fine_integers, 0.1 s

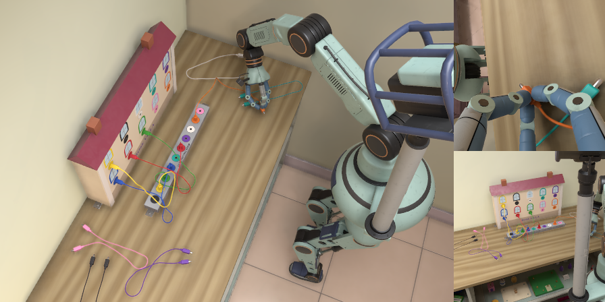R 402 -156 831, -45 51 -73, 48 -56 -68, 4, tips 0 -6 144, 12 5 145, -11 3 146. Base. Camera 181 937 2420, 15 -47 -87, -93 -37 4
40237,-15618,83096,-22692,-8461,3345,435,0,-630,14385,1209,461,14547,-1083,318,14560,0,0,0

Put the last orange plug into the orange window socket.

40249,-15624,83939,-22696,-8462,3344,0,0,-94,14104,-241,-82,13800,428,-229,13700,2,-2,0
